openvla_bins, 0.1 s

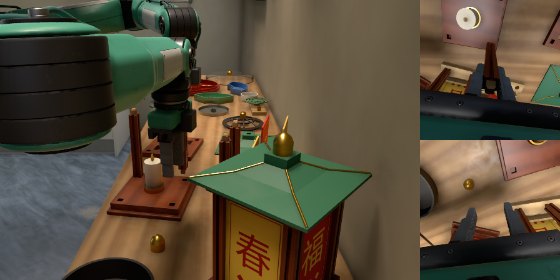R -72 49 740, 0 93 36, 28 -35 89, 45. L -67 -61 908, 1 93 36, 17 -35 92, 21. Base. Camera 472, 0 -93 -36

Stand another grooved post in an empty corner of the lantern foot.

128 128 128 128 128 128 105 128 128 128 128 128 128 29 128 128 128
